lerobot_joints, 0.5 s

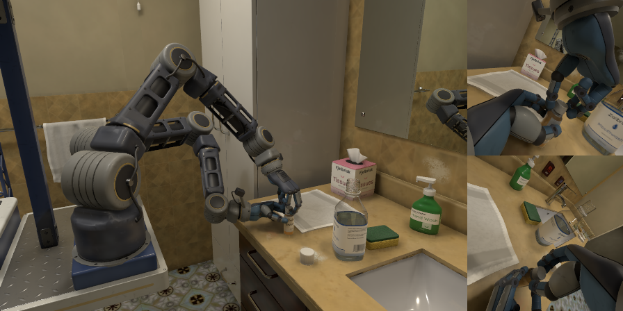R joints -49 50 -40 106 165 -32 -77, 690 -70 84, 0 0 -100, 35 -94 0, 23, tips 13 21 104, 20 56 105, 5 57 105, -8 37 47. L joints 30 88 48 126 -22 -79 26, 690 -65 51, 52 -83 -21, -85 -53 0, 22, tips 13 -21 104, 21 -56 105, 5 -56 105, -9 -36 47. Torso joints 545. Camera 208 -820 519, 37 88 -29, 92 -39 -3
{"right_j1.pos": -48.9, "right_j2.pos": 50.0, "right_j3.pos": -39.7, "right_j4.pos": 106.3, "right_j5.pos": 165.2, "right_j6.pos": -32.4, "right_j7.pos": -76.9, "right_grip.pos": 28, "right_thumb_x.pos": 12.9, "right_thumb_y.pos": 21.0, "right_thumb_z.pos": 104.4, "right_index_x.pos": 20.3, "right_index_y.pos": 56.4, "right_index_z.pos": 104.9, "right_middle_x.pos": 5.0, "right_middle_y.pos": 56.6, "right_middle_z.pos": 104.6, "right_ring_x.pos": -8.3, "right_ring_y.pos": 36.5, "right_ring_z.pos": 47.0, "left_j1.pos": 29.9, "left_j2.pos": 87.7, "left_j3.pos": 47.7, "left_j4.pos": 126.0, "left_j5.pos": -22.1, "left_j6.pos": -78.9, "left_j7.pos": 26.4, "left_grip.pos": 27, "left_thumb_x.pos": 13.1, "left_thumb_y.pos": -21.1, "left_thumb_z.pos": 104.4, "left_index_x.pos": 20.6, "left_index_y.pos": -55.6, "left_index_z.pos": 105.3, "left_middle_x.pos": 4.7, "left_middle_y.pos": -56.0, "left_middle_z.pos": 105.3, "left_ring_x.pos": -8.7, "left_ring_y.pos": -36.1, "left_ring_z.pos": 47.0, "t1.pos": 544.6}

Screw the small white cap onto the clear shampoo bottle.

{"right_j1.pos": -46.8, "right_j2.pos": 46.4, "right_j3.pos": -36.6, "right_j4.pos": 111.8, "right_j5.pos": 150.3, "right_j6.pos": -21.6, "right_j7.pos": -75.4, "right_grip.pos": 40, "right_thumb_x.pos": 12.6, "right_thumb_y.pos": 16.7, "right_thumb_z.pos": 104.3, "right_index_x.pos": 19.4, "right_index_y.pos": 62.1, "right_index_z.pos": 105.0, "right_middle_x.pos": 4.9, "right_middle_y.pos": 61.4, "right_middle_z.pos": 104.6, "right_ring_x.pos": -8.3, "right_ring_y.pos": 34.5, "right_ring_z.pos": 54.2, "left_j1.pos": 29.9, "left_j2.pos": 87.9, "left_j3.pos": 47.6, "left_j4.pos": 125.8, "left_j5.pos": -22.2, "left_j6.pos": -78.9, "left_j7.pos": 26.5, "left_grip.pos": 9, "left_thumb_x.pos": 14.8, "left_thumb_y.pos": -51.4, "left_thumb_z.pos": 92.3, "left_index_x.pos": 18.1, "left_index_y.pos": -39.9, "left_index_z.pos": 100.1, "left_middle_x.pos": 5.0, "left_middle_y.pos": -42.2, "left_middle_z.pos": 100.1, "left_ring_x.pos": -8.7, "left_ring_y.pos": -36.1, "left_ring_z.pos": 46.9, "t1.pos": 544.8}
